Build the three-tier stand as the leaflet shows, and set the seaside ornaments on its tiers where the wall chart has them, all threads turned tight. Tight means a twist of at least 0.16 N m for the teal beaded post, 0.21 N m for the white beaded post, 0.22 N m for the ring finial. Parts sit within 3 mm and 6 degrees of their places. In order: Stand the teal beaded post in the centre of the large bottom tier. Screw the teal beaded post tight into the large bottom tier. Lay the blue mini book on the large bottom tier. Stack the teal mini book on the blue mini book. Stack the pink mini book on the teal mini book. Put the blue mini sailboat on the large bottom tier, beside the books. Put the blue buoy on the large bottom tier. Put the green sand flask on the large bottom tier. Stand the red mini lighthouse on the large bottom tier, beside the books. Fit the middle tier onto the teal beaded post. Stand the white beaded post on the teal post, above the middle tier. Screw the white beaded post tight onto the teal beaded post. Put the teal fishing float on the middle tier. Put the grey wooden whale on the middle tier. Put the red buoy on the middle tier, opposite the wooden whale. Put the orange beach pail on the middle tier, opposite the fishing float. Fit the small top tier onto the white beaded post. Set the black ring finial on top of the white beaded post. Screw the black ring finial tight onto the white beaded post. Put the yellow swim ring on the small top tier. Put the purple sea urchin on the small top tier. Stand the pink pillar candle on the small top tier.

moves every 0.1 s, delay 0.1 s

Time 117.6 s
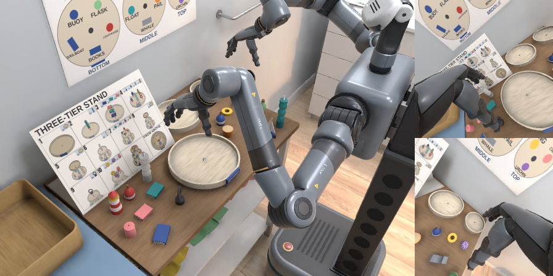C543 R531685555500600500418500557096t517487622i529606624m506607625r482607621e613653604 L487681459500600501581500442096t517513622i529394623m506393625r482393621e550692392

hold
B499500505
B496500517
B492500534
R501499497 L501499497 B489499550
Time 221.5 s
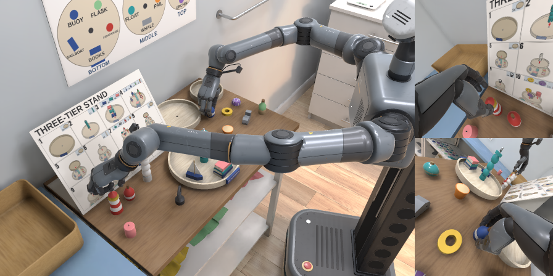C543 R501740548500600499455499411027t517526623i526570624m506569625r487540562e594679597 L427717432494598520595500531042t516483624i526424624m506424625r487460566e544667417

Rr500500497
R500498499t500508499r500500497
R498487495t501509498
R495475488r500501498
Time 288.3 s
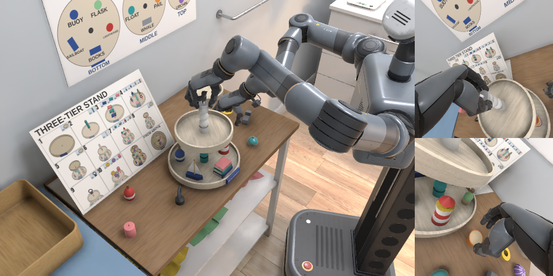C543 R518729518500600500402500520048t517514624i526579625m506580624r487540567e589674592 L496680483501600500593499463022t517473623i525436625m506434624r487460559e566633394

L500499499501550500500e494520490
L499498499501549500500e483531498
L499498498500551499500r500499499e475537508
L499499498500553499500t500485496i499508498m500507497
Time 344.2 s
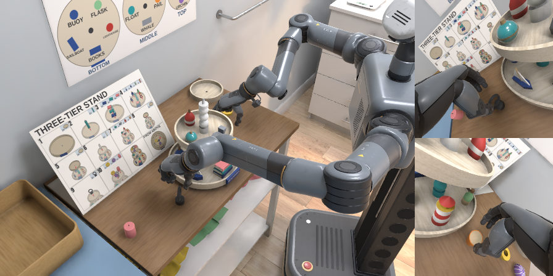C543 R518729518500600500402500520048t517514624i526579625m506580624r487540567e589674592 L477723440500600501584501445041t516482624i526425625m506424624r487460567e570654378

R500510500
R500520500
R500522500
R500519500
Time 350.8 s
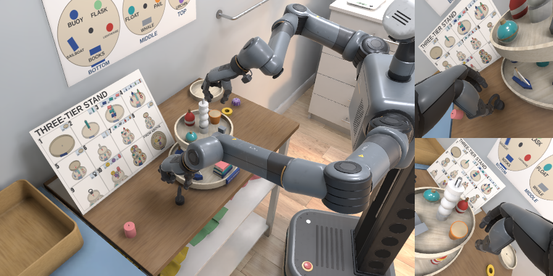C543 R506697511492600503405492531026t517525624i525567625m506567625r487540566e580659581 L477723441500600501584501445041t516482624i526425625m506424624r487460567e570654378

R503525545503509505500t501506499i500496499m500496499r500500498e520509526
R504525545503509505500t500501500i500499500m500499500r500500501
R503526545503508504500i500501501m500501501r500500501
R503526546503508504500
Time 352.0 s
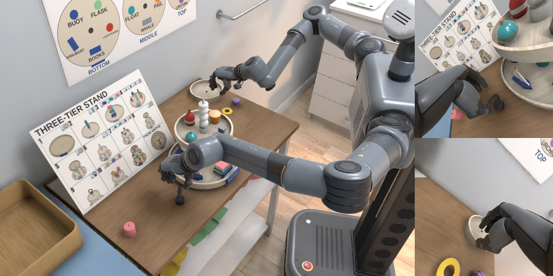C543 R509729570477595520427470561023t517527624i525567625m506567625r487540567e606671604 L477723440500600501584501445041t516482624i526425625m506424624r487460567e570654378

R501509516501503502500
hold
hold
hold
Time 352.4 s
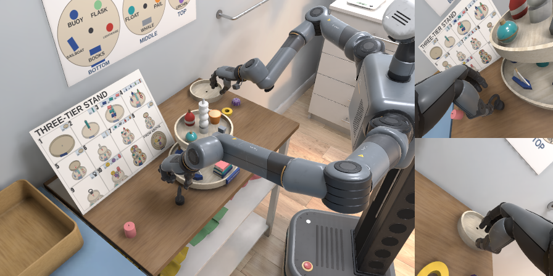C543 R509732574476595521429468563023t517527624i525567625m506567625r487540567e608672605 L477723440500600501584501445041t516482624i526425625m506424624r487460567e570654378

hold
R500510500
R500520500
R500523500
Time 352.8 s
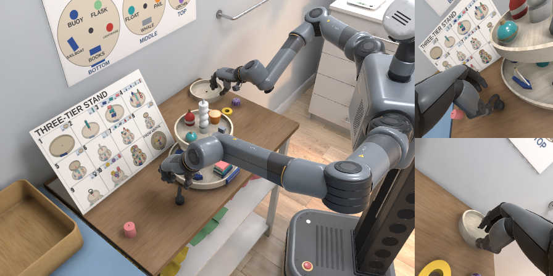C543 R509737574476595521429468563023t517527624i525567625m506567625r487540567e607674605 L477723440500600501584501445041t516482624i526425625m506424624r487460567e570654378

R500519500
R501511499
hold
hold
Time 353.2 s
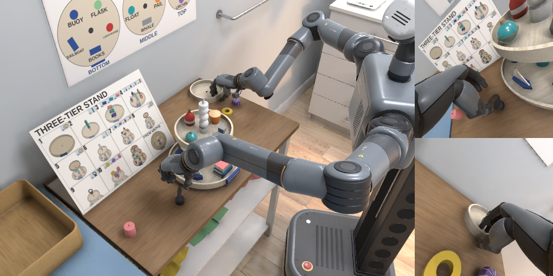C543 R509741574476595521429468563023t517527624i525567625m506567625r487540567e606677604 L477723440500600501584501445041t516482624i526425625m506424624r487460567e570654378

R500500500t500503500i500497500m500497500
Rt500506500i500495500m500495500
Ri499495500m500494500
Rt500505500i499494500m500494500
Rt500505500i499494500m500494500
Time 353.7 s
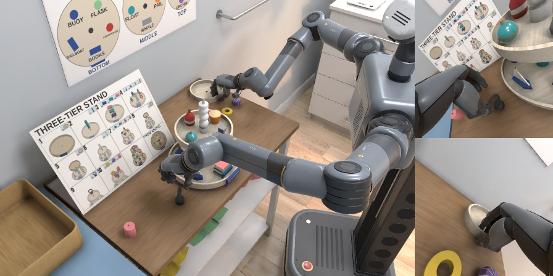C543 R509741574476595521429468563011t517533624i525561625m506560625r487540567e606677604 L477723440500600501584501445041t516482624i526425625m506424624r487460567e570654378

Rt500505500i499494500m500494500
Rt500505500i499494500m500494500
Rt500505500i500499500m500494500
Rt501511496i499494497m500495497r500500499
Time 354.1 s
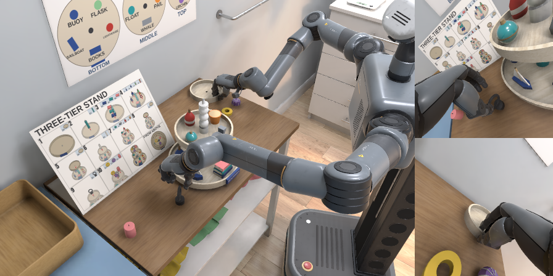C543 R509741574476595521429468563003t517536624i524556626m506555626r487540567e606677604 L477723440500600501584501445041t516482624i526425625m506424624r487460567e570654378

Rt503522490i499488494m500490493r500500497
Rt504530485i499483493m500486491
Ri499484493r500500497
Rm500485492r500500497
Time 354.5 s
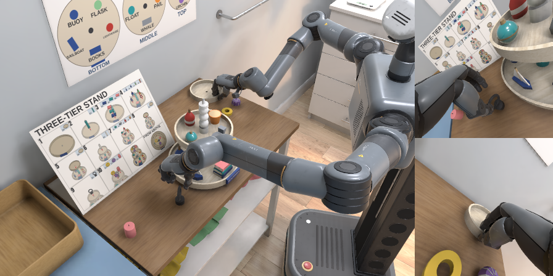C543 R509741574476595521429468563000t516539623i524555625m506555625r487540564e606677604 L477723441500600501584501445041t516482624i526425625m506424624r487460567e570654378

Ri499484493r500500497
Rr500500497
R500497500t503521491i499488495m500489494
R500484500t501508497i500496498m500496498r500500501
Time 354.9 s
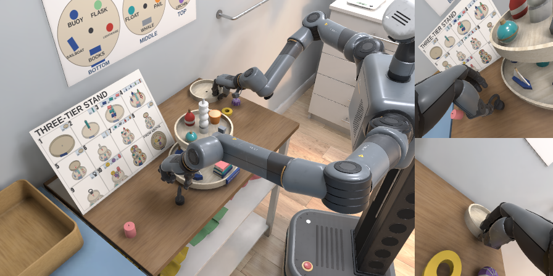C543 R509741574476595521429468563000t516539623i524555625m506555625r487540560e606677604 L477723441500600501584501445041t516482624i526425625m506424624r487460567e570654378

R500470500t500499500i500501500m500501500e503484502 Le500499500
R501466500t500499500i500501500m500501500e505482503
R501470500t500498500i500501500m500501499e504487501
R500483500t500498500i500501500m500501499e503493502
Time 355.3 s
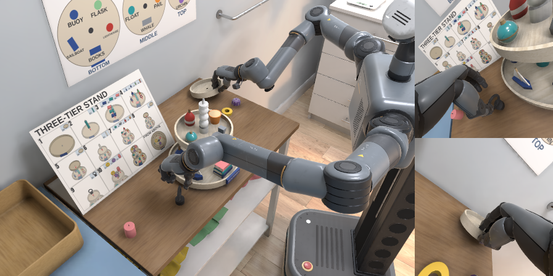C543 R509728574476595521429468563006t516536623i525559625m506558626r487540562e608671605 L477723440500600501584501445041t516482624i526425625m506424624r487460567e570654378

R499494500t500496500i500504500m500505499r500500501e500497500
R500500500t501491500i501509499m500509499r500500503
Rt501493500i501507499m500508500r500500504
Rm500504500
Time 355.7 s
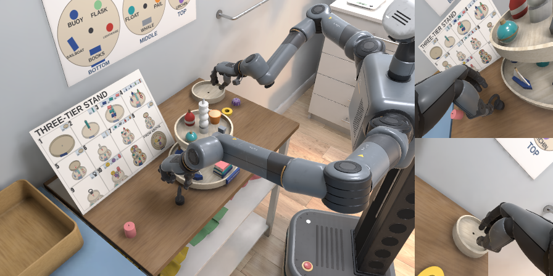C543 R509727574476595521429468563021t517528623i525565624m506566624r487540564e608670605 L477723440500600501584501445041t516482624i526425625m506424624r487460567e570654378

Ri500501500r500500502
R501502499
R504510496
R507518493
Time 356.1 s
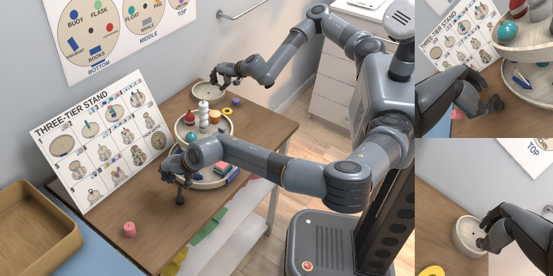C543 R510730573476595521429468563023t517527623i525567624m506567625r487540566e608671605 L477723440500600501584501445041t516482624i526425625m506424624r487460567e570654378

R505513494 L500500500500501499500
R502504498
L500500500500500500500
R500500500500501500500
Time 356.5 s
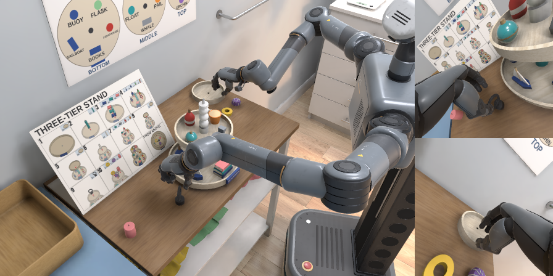C543 R511732572476595521429468563023t517527623i525567624m506567625r487540566e608673605 L477723440500600501583500445041t516482624i526425625m506424624r487460567e570654378

hold
hold
R500510500
R501520500
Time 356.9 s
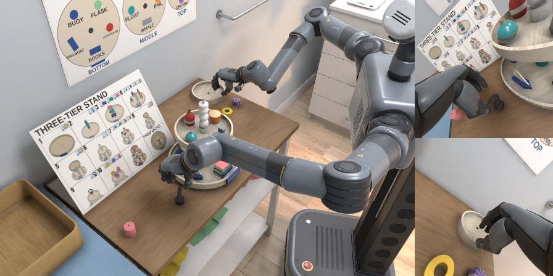C543 R511735571476595521430468563023t517527623i525567624m506567625r487540566e607674605 L477723440500600501583500445041t516482624i526425625m506424624r487460567e570654378

R501523500
R501519500
R501511500
hold
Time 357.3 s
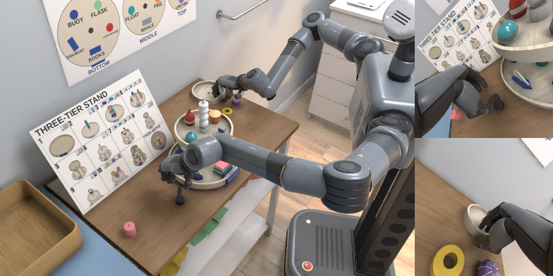C543 R511741572476595521430468563023t517527623i525567624m506567625r487540566e606678604 L477723440500600501583500445041t516482624i526425625m506424624r487460567e570654378

hold
Rt500502500i500499500m500497500
Rt500504500i500496500m500495500
R500500500m500495500
Rt500503500i500496500m500495500
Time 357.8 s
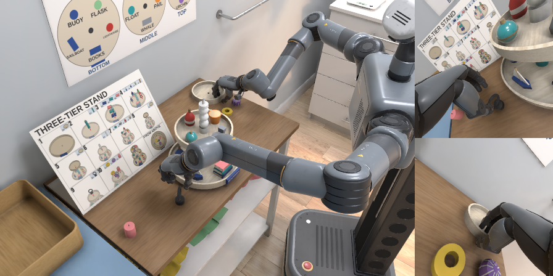C543 R511741571476595521430468563017t517530623i525564624m506563625r487540566e606678604 L477723440500600501583500445041t516482624i526425625m506424624r487460567e570654378

Rt500503500i500496500m500495500
Rt500503500i500496500m500495500
Rt500503500i500496500m500495500
Rt500503500i500496500m500495500
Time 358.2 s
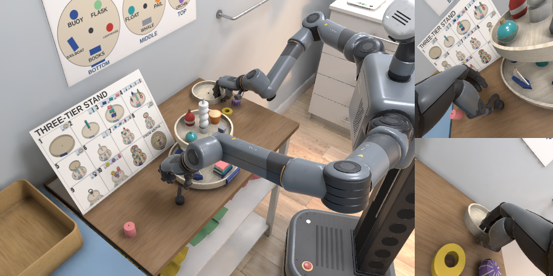C543 R511741571476595521430468563007t517534623i525559624m506557625r487540566e606678604 L477723440500600501583500445041t516482624i526425625m506424624r487460567e570654378

Rt500503500i500496500m500497500
Rt500504500i500496500m500500499
Rt500499500i500495500m500501499
Rt500505498i500498499m500495498
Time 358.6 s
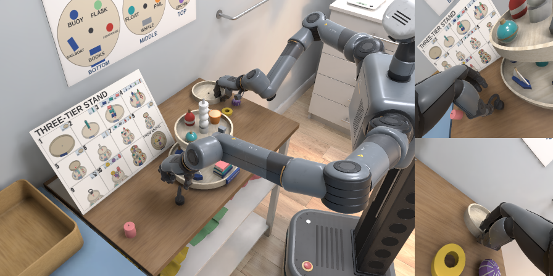C543 R511741571476595521430468563003t517536624i524556625m506556625r487540566e606678604 L477723440500600501583500445041t516482624i526425625m506424624r487460567e570654378

Rt502516494i499493497m500489496r500500498
Rt503527488i499488494m500486493r500500497
Rt504529487i499486494m500486492
Rm500486492r500500497
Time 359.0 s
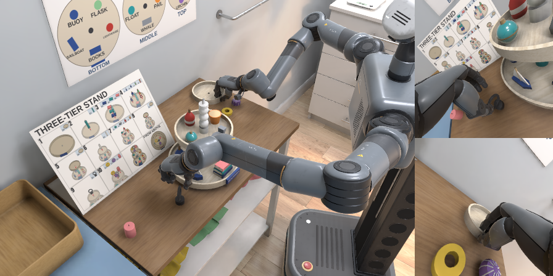C543 R511742571476595521429468563000t517538623i524554624m506553624r487540564e606678604 L477723440500600501583500445041t516482624i526425625m506424624r487460567e570654378

Rr500500497
Rr500500497
Ri499486493r500500497
R500497499501499500500e500496500
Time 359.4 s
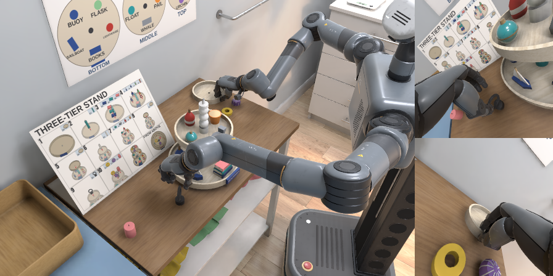C543 R511742571476595521429468563000t517538623i524554624m506553624r487540560e606678604 L477723440500600501583500445041t516482624i526425625m506424624r487460567e570654378

R500484495501496500500r500501497e503490502
R499469490500493501500e506484504
R499461481500487500500e509479505
R498457472500481500500r500501499
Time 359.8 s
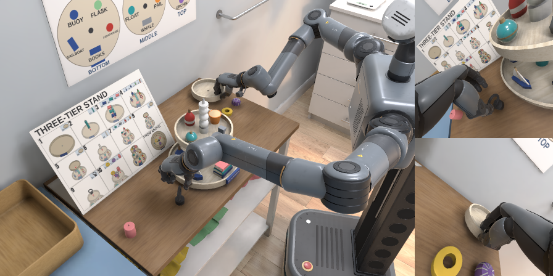C543 R511733568474595520425467557000t517538623i524555624m506553624r487541557e608671605 L477723440500600501583500445041t516482624i526425625m506424624r487460567e570654378

R498459469500478500500
R497459469500477500500
R497459469500477500500
R498459469499477500500
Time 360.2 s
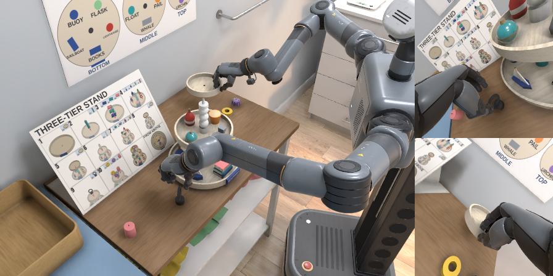C543 R510713553469595509409468525000t517538623i524555624m506553624r487542557e612663606 L477723441500600501583500445041t516482624i526425625m506424624r487460567e570654378

R498459469499477500500
R497458469500477501500e503481497
R496459469500478501500e501479496
R496458469499478500500e498482495
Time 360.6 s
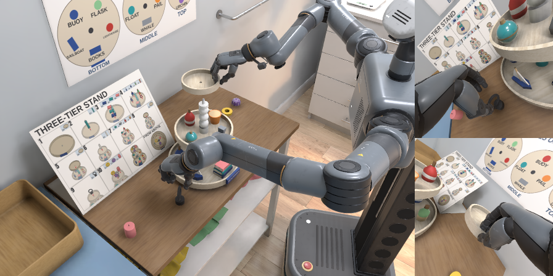C543 R509697540467595500406467496000t517538623i524555624m506553624r487542557e614655605 L477723440500600501583500445041t516482624i526425625m506424624r487460567e570654378

R497458469499477500500e495484494 L500499500
R497459469500477500500
R497459470500478500500
R496460469500477500500
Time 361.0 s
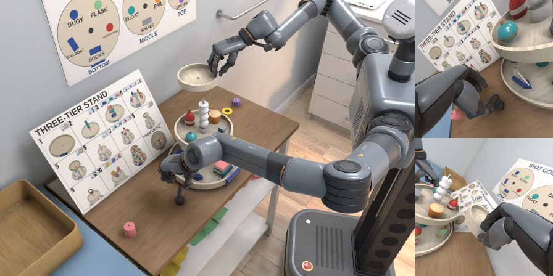C543 R507677525471595487413468461000t517538623i524555624m506553624r487542557e610648602 L477723441500600501583500445041t516482624i526425625m506424624r487460567e570654378

R496465466500475500500
R496473463499473500500
R496486460499472501500
R495499460500472501500
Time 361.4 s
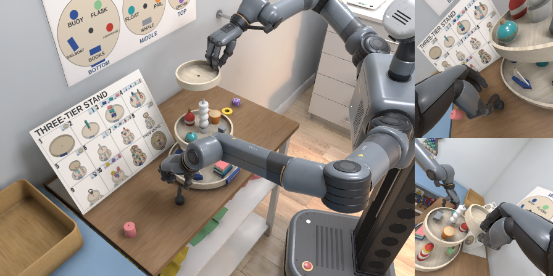C543 R506666508478595477435468431000t517538623i524555624m506553624r487542557e598647595 L477723440500600501583500445041t516482624i526425625m506424624r487460567e570654378

R495506466500475500500
R497507474499481500500
R499505486499489500500e488506490
hold
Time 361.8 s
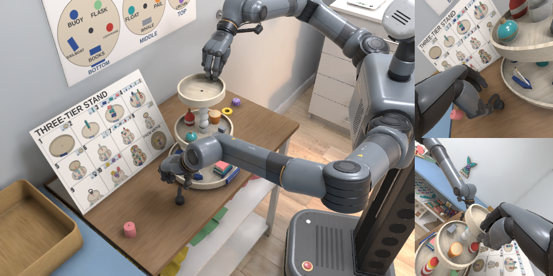C543 R505668497485595471457467416000t517538623i524555624m506553624r487542557e587652587 L477723440500600501583500445041t516482624i526425625m506424624r487460567e570654378

R501499501500500501500t504526488m500485491r500501500
R501499501
R500500500
R501504498499500500500
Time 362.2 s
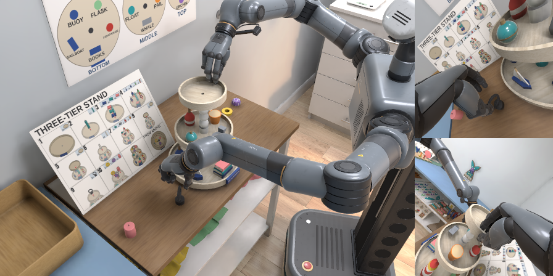C543 R505668497485595471458467415000t517538623i524555624m506553624r486543557e587651587 L477723440500600501583500445041t516482624i526425625m506424624r487460567e570654378

R502508497498500501500
R502508498
R501506500
R500503500
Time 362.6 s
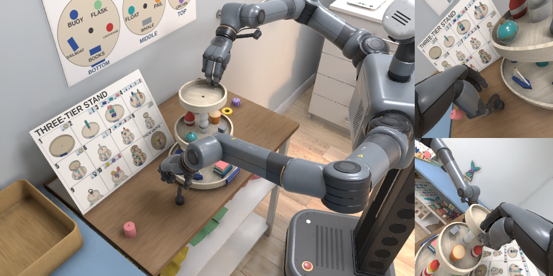C543 R505672496484594469458466416000t517538623i524555624m506553624r486543557e588653588 L477723441500600501583500445041t516482624i526425625m506424624r487460567e570654378

R500501500
hold
hold
R500502500
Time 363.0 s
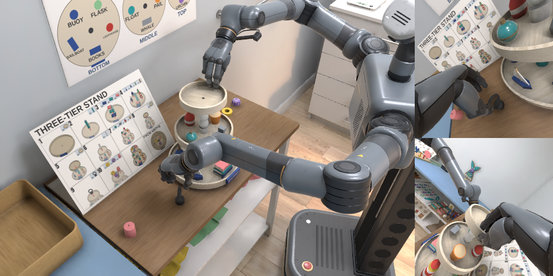C543 R505672496484594469458466416000t517538623i524555624m506553624r486543557e588653588 L477723440500600501583500445041t516482624i526425625m506424624r487460567e570654378

R500506500
R500508500
R500507501t502520492i499489496m500488494
R501504500t501507498i500496499m500496498
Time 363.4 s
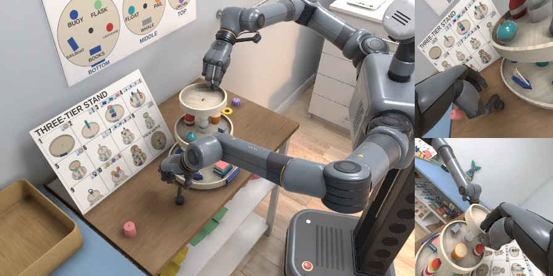C543 R505675496485594469458466416000t517538623i524555624m506553624r486543557e588654589 L477723440500600501583500445041t516482624i526425625m506424624r487460567e570654378

R501501500t500499500i500501500m500501500
Rt500499500
Rt500499500i500502500m500502500
Rt500498500i500502500m500502500
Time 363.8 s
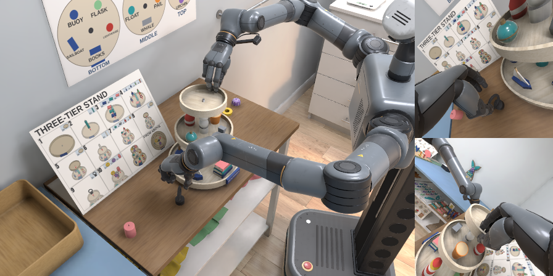C543 R505675496484594469458466416003t517536623i524557624m506555625r486543557e588655589 L477723440500600501583500445041t516482624i526425625m506424624r487460567e570654378

Rt500494500i501506500m500507500r500499501
Rt500491500i501508500m500510500r500499505
R500500500t500494500r500497507
Rr500498507
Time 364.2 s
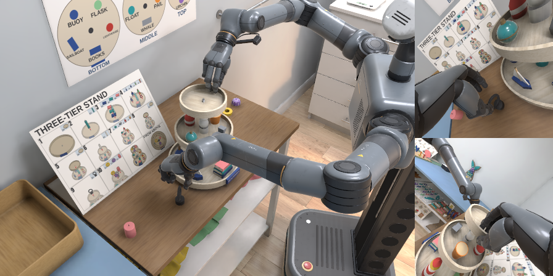C543 R505675496484594469458466416020t517528623i525565624m506565625r487541561e588655589 L477723440500600501583500445041t516482624i526425625m506424624r487460567e570654378

Rr500499505
hold
Rt500500501
Rr500500501
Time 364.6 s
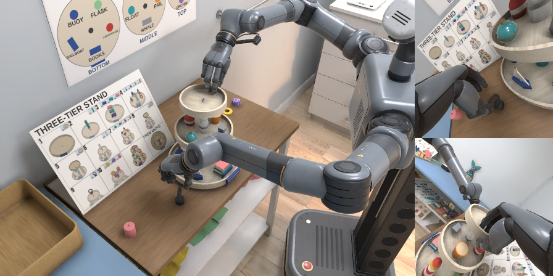C543 R505675496484594469458466416021t517528624i525566625m506566625r487540567e588655589 L477723440500600501583500445041t516482624i526425625m506424624r487460567e570654378

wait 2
Lt500504501i500495501m500498501r500500501
Lt500513502i501485502m500490502r500501513
Lt500523500i502479500m500479501r500487540
Lt501524498i502476497m500474500r497456551
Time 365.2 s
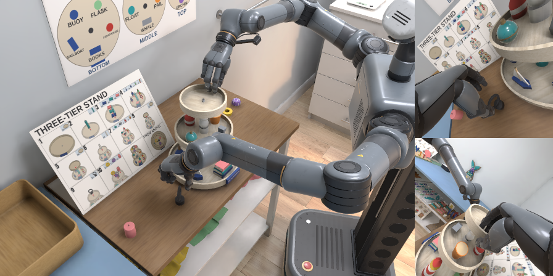C543 R505675496484594469458466416021t517528624i525566625m506566625r487540567e588655589 L477723440500600501583500445067t516495625i527410627m506414626r487461585e570654378

Lt501518497m500479499r495440538
Lr496452514
Lm500496499r498474500
Lr499488498
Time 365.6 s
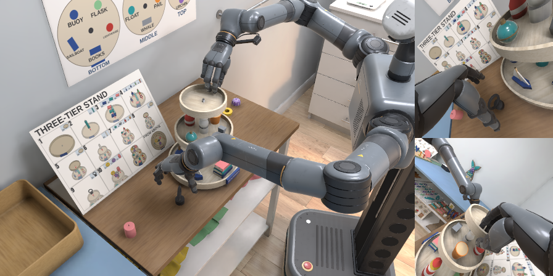C543 R505675496484594469458466416021t517528624i525566625m506566625r487540567e588655589 L477723440500600501583500445096t517512622i529394624m506393625r483399623e570654378

R500498500 Lt500498501i500502501m500503500r500499498
R500487500 Lt500493501i499508501m500508499r501508499
R501477502501501499500t500498500i500502500m500502500 Lt500487501i499511501m500511499r501511500
R502480510502504498500t500492500i501508500m500508500 Lt500487501i499512500m500511500r501512500
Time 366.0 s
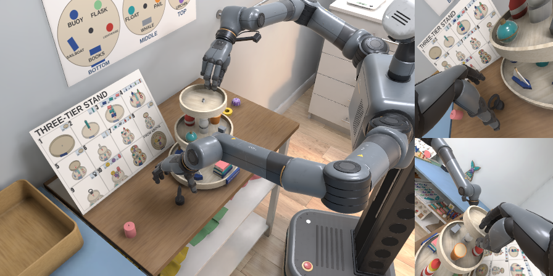C543 R505670496485594470458466416022t517528624i525566625m506567625r487540567e588653588 L477723441500600501583500445089t517507623i528403625m506401624r483403621e570654378

R502488521504508498500t500490500i501510500m500510500e512486506 Li499511500m500513501r501512500
R503495532506512497500m500507500e517485510 Li499512500m500513500r501511500
R503498538506515495500e520487512 Lt499496498i499512500m500512500r501512500
R503502539506515494500e520489511 Lt499491500i499511500m500511500r501506500
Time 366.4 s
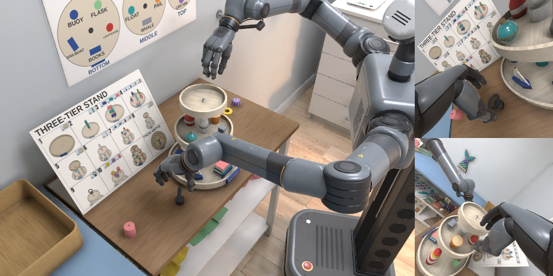C543 R506667511486597481440476424041t517518624i526576625m506576625r487540567e595647592 L477723441500600501583500445060t517495624i527420625m506418625r484420621e570654378

R503503539506515494500 Lt500489500i500505500m500505500r500505500
R503504539507515493500 Lt500489500i500503500m500504500r500503500
R503504540506515493500 Lt500499500i500503500
R503506540506515493500 Lt500501500i500501500m500502500
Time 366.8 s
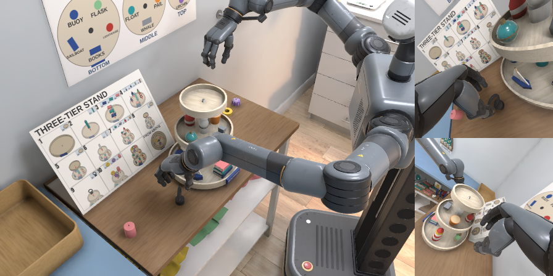C543 R507669527492599491424488436041t517518624i526576625m506576625r487540567e602644596 L477723440500600501583500445045t517485624i526424625m506423625r485423621e570654378

R502506538506515494500 Lt500501500i500501500r500501500
R502504532505513495500 Lt500495500i500502500m500501500
R502503525504509496500e508495502 Lt500497500i500499500
R501501514503505497500 Lt500498500i500501500
